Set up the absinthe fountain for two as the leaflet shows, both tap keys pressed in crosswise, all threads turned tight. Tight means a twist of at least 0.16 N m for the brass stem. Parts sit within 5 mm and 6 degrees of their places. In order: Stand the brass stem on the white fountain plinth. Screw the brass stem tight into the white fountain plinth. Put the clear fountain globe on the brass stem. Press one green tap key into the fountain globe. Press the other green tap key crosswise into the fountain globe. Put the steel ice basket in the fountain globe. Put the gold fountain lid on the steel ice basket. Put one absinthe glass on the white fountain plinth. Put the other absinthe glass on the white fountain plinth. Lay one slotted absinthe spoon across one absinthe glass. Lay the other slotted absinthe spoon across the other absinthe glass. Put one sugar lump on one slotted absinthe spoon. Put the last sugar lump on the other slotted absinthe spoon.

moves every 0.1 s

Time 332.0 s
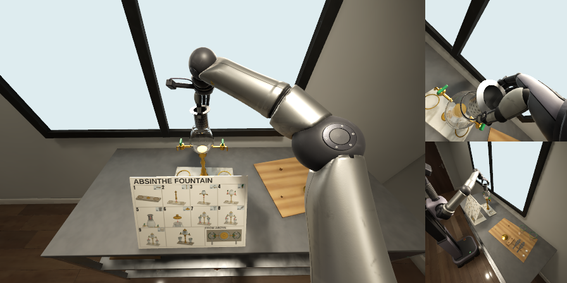C541 R488565369493600499502501600065t513501605i518582606m503575606r490576603e544539295 E500541

R500495499500500500500
R500498499
hold
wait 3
R499499499t500515500i500486501m500499500
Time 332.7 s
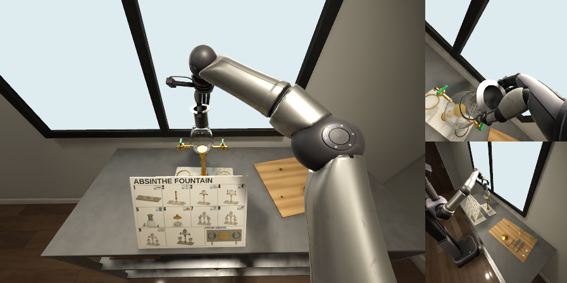C541 R488564369492600499502501600065t513501605i518582606m503575606r490576603e543539295 E500541

hold
hold
hold
hold
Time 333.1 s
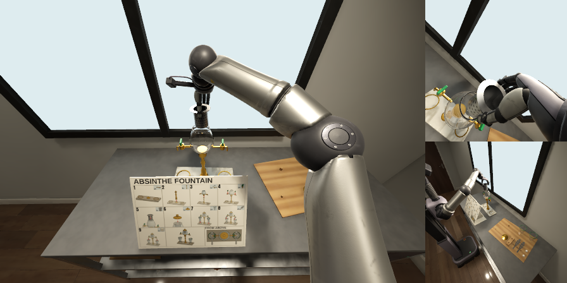C541 R488564370492600499502501600064t512501605i518581606m503575606r490576603e543539295 E500541

R499506499
R498514499499500500500
R498521499
R498525499
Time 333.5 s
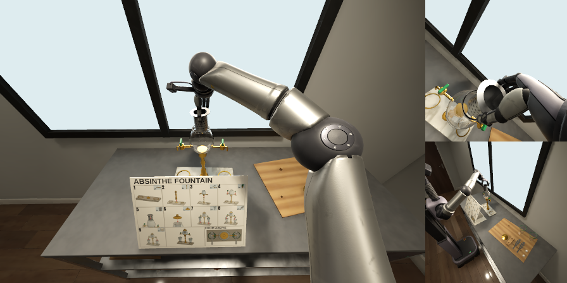C541 R487568370493600498502502600064t512501605i518581606m503575606r490576603e544540295 E500541

R499528499
R499529498
R499529498
R500527498
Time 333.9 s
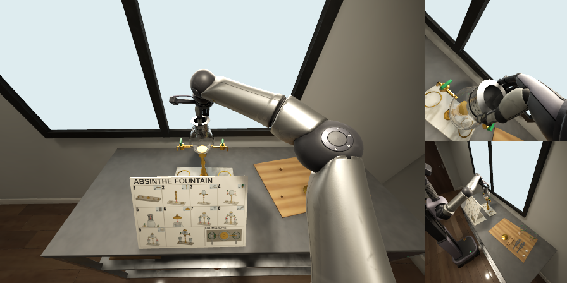C541 R487578370493600498502502600064t512501605i518581606m503575606r490576603e547542296 E500541

R499519498
R499510498500499500500
Rt502515501i499487501
hold
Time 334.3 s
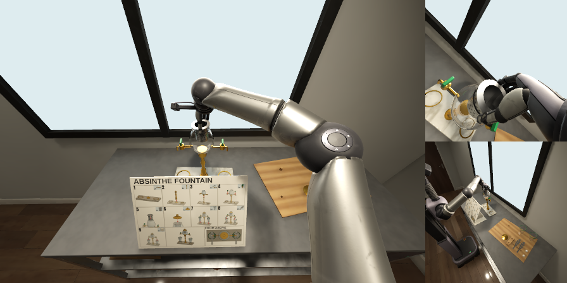C541 R487582370492600499501501600064t512501605i518581605m503575605r490576603e548543297 E500541

hold
hold
hold
R499503499
R499506499
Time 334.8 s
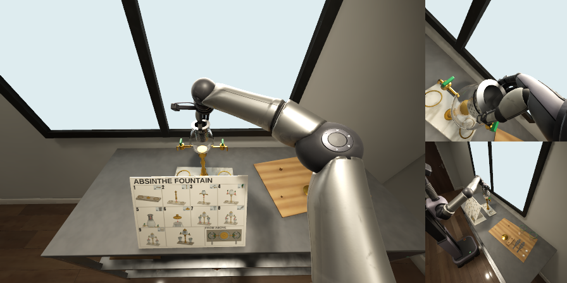C541 R487582370492600499501501600064t512501605i518581605m503575605r490576603e548543297 E500541

R499508499
R499510499
R499500500500500500500
R499499500499500500500
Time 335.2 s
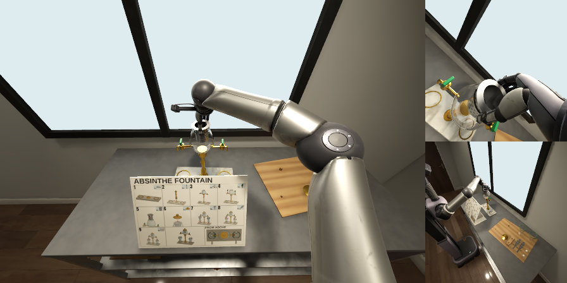C541 R487582370493600500501500600064t513501605i518581605m503576605r490576603e548543298 E500541

hold
hold
hold
hold
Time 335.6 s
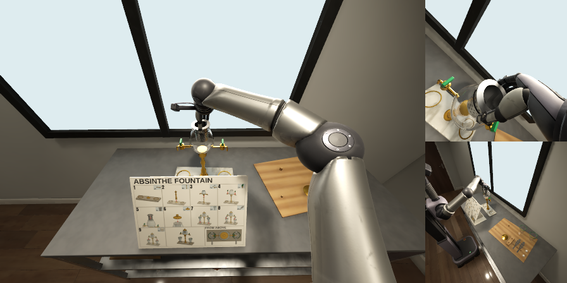C541 R487582370492600500501501600064t513501605i518581605m503575605r490576603e548543297 E500541

R499492499498500500500
R499484499
R499475499
R499471499
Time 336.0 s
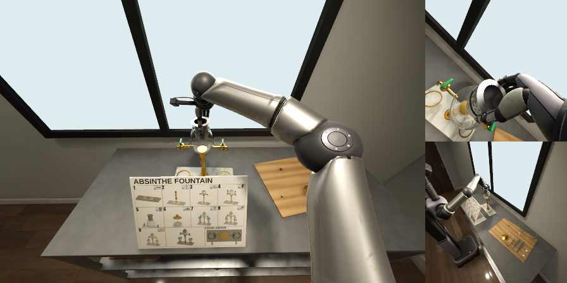C541 R487577369492600498501502600064t513501605i518581605m503575606r490576603e547542296 E500541

R499469499500501500500
R499470499
R499470499
R499472499
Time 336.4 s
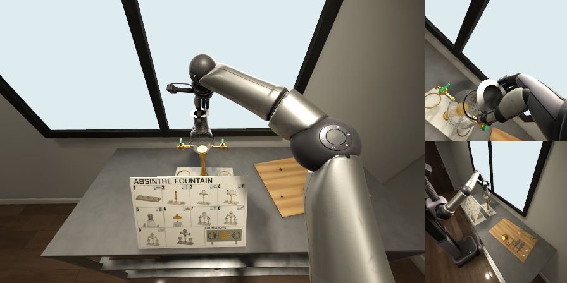C541 R487568370492600498502502600064t513501605i518581605m503575606r490576603e544540295 E500541

R499480499
hold
hold
hold
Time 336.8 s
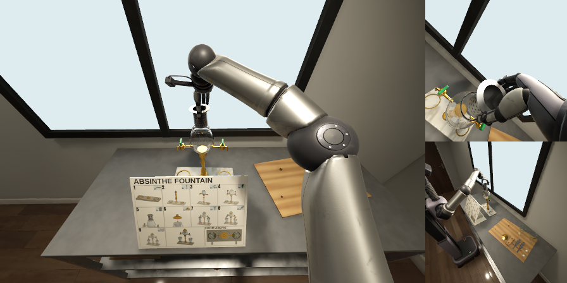C541 R487564370492600498502502600064t513501605i518581605m503575606r490576603e542539295 E500541

hold
hold
hold
Rt501514500i498487501m501500500
hold
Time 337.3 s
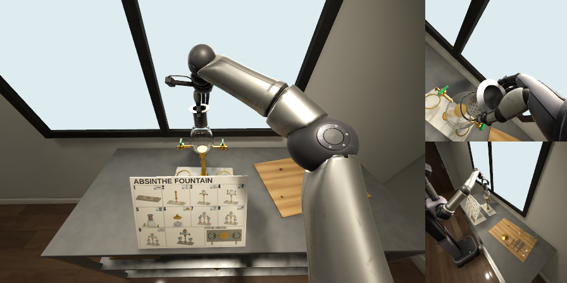C541 R487564370492600498502502600064t513501605i518581605m503575606r490576603e542539295 E500541

hold
R500506498499500500500
R500514498
R501521498
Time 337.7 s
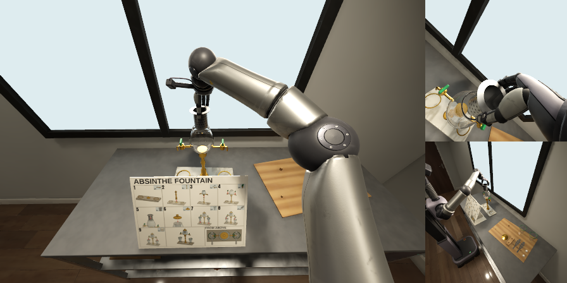C541 R487567370492600497502503600064t513501605i517581605m504575606r490576603e543539295 E500541

R500526498499500500500
R500528498t500513501i500489502
R500530498
R499529498t500512501i500488502
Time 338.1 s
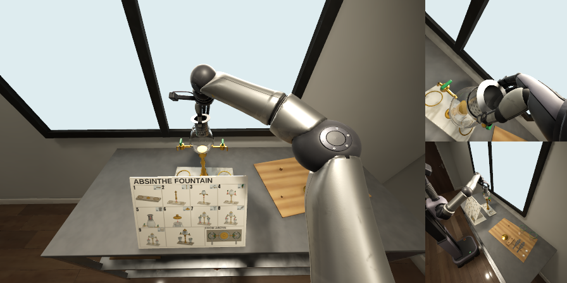C541 R488576369492600496502504600065t512501605i517582606m504576606r490576603e546542296 E500541

R499527498t501513500i500486501m500499500
R499519499t501514500
hold
R499503498t501515501
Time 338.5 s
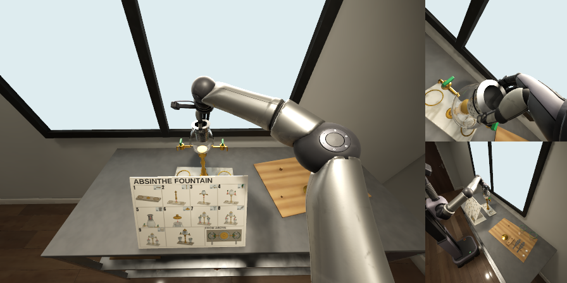C541 R487581369492600497502503600064t512501605i518580605m504575605r490576603e547544297 E500541

Rt501514501i499490502
Rt501512501
Rt501513501i499487502
Rt501513501i499484502
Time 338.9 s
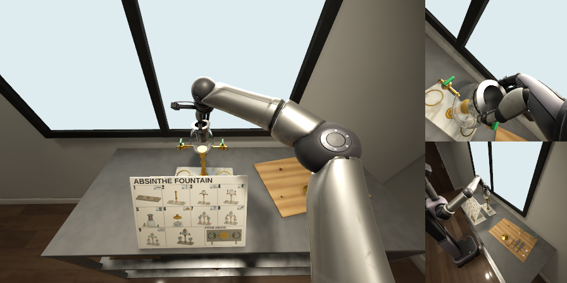C541 R487581369492600497502503600065t512501605i517582606m504576605r490576603e548543297 E500541

R499504499
R499507499i500486501
R499509499
R499511499
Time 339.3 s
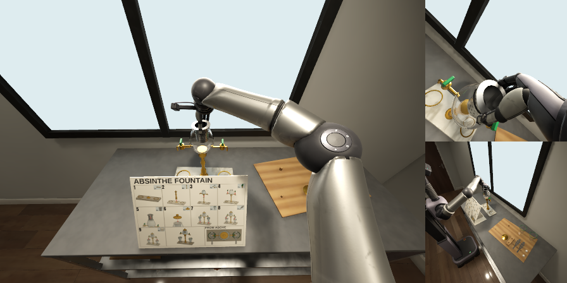C541 R487582370492600498502502600065t512500605i518580606m504576604r490576603e548544298 E500541

R499500500500500500500
R499499500498500500500
hold
Rt502515500i499488501
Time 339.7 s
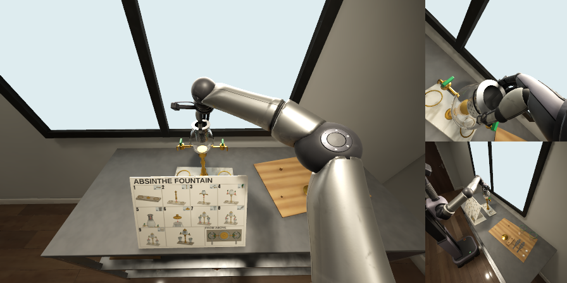C541 R487581370492600498502502600065t512500605i518580606m504575605r490576603e548543297 E500541

hold
hold
R499493499
R499484499499500500500
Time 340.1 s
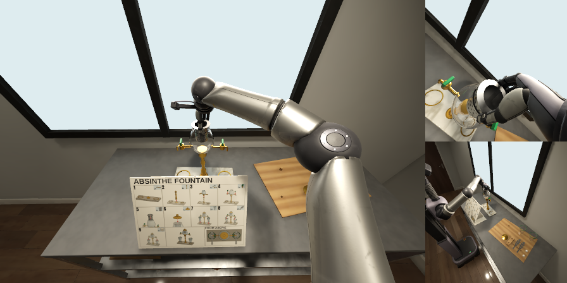C541 R487581369492600497502503600064t513501605i518581605m504576605r490576603e548543297 E500541

R499476499
R499471498
R499470498
R500470499
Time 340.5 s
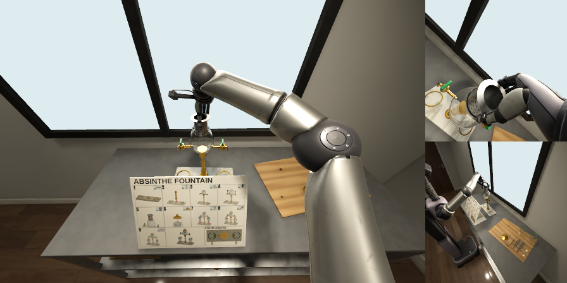C541 R488572369492600496502504600064t513501605i517581605m504576606r490576603e546541296 E500541

R499471499
R499473499
R499480499
hold
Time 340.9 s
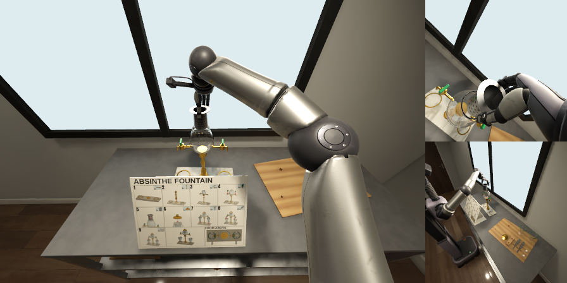C541 R488565369492600496502504600064t513501605i517581605m504576606r490576603e543539295 E500541

hold
hold
hold
Rt501513501
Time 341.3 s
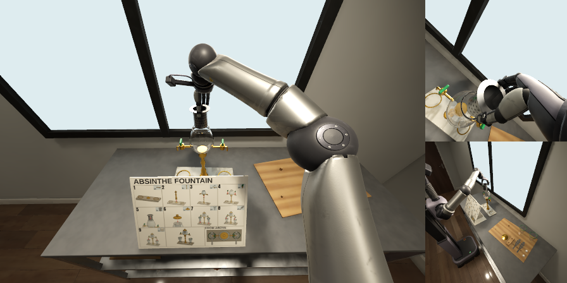C541 R487564369492600496502504600064t513501605i517581605m504576606r490576603e542539295 E500541

hold
hold
hold
hold
R500506499502500501500
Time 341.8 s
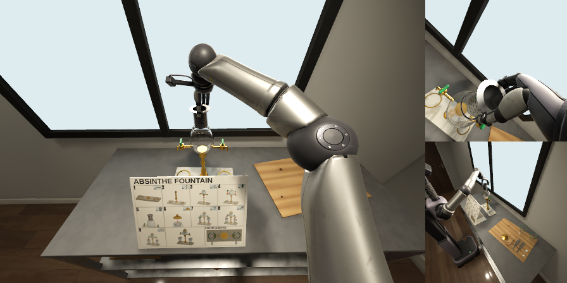C541 R487564369492600496502504600065t513501605i517581606m504575606r490576603e542539295 E500541

R500513500503500502500
R500521500503500502500
R500525499502500502500
R500528499
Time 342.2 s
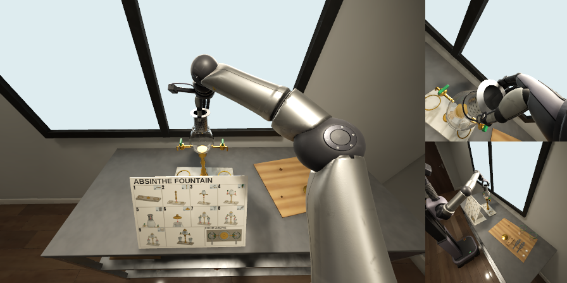C541 R488570370490600499502501600065t513501605i517581606m504575606r490576603e546540295 E500541

R499528498
R499527498
R499525498
R500518498
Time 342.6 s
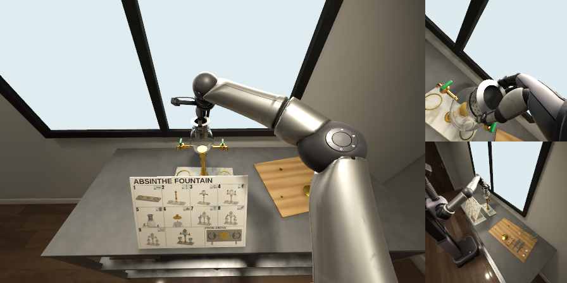C541 R488579370490599500502501600065t513501605i517581606m504575606r490576603e549543297 E500541

Rt500515500m499499500
hold
R499500499
hold
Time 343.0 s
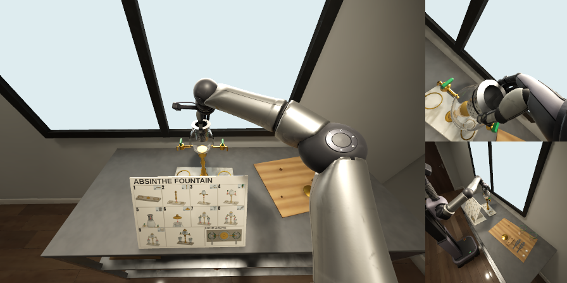C541 R488581370490599500502501600064t512502605i517581605m503575606r490576603e550543297 E500541

hold
Rt501509501i500492501
Rt500503500i500497500m501500500
Rt500499500i500501500m500501500r500501500
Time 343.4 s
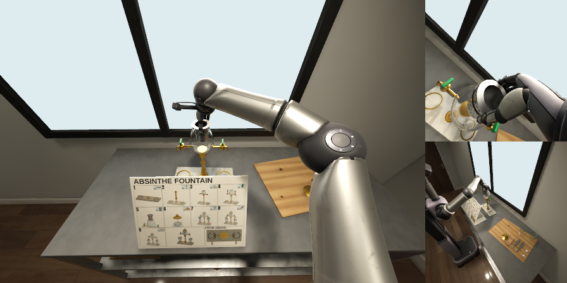C541 R488581370490599500502501600065t512501605i518581605m503575606r490576603e550544297 E500541

Rt500498500i500502500m500503500r500503500
Rt500498500i500502500m500503500r500504500
Rr500503500
Rm500501500
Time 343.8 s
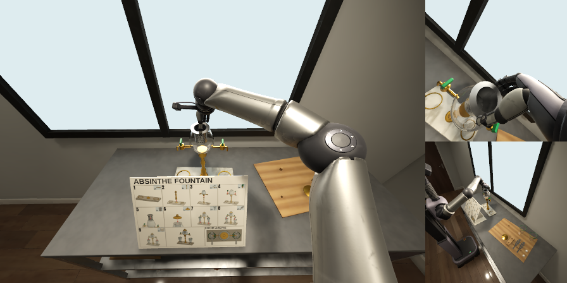C541 R488582370490599499502501600070t512498604i518584605m503578606r489580603e550544297 E500541

Ri500498500m500502500r500501500
Rt501499500i500497500m500504500r500502500
Ri500498500m500503500
hold
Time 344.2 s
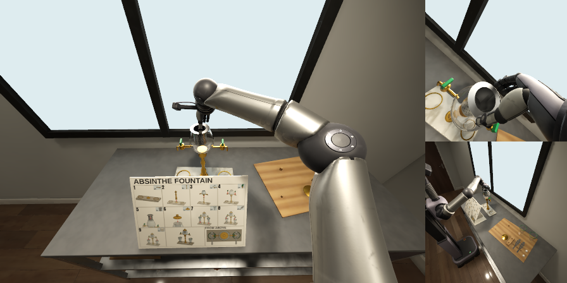C541 R488581370490599499502501600071t513497604i518581605m503581606r489582603e549544297 E500541

hold
Rt500496500i500504500m500504500r500504500
Rt500492499i500506500m500508500r500508500
Ri500507499
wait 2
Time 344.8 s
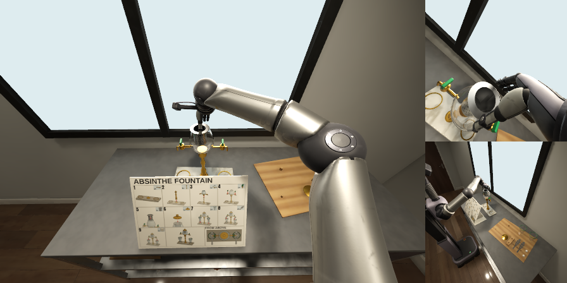C541 R488581370490599499502501600080t512489603i518588605m503589606r489590603e549544297 E500541

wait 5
R499500499
R496501499500500497500
R493502498500500496500
R492504498499501495500
R494505499t500504501i500496501m500496500r500496500
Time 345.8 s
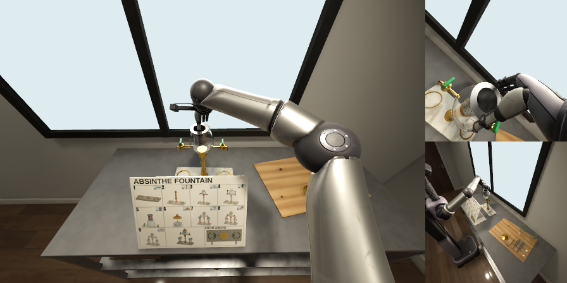C541 R486582370493600499502501600080t512489603i518588605m503589606r489590603e547543297 E500541

Ri500495501r500495500
R499502501500500499500t500506501i500496500
Ri500500499m500496499r500497499
Rt500504501i500504499m501500500r500497499
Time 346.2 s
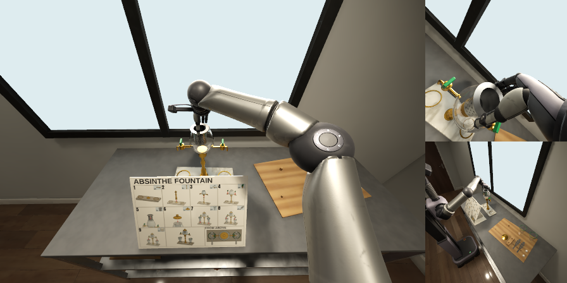C541 R486583370495600499503501600075t513495604i518581607m503585605r489584603e546544298 E500541

Rt500507501i500502499m501500500
Rt500507502
Rt500507501i500499500m500499500r500498500
Ri500498501m500498500
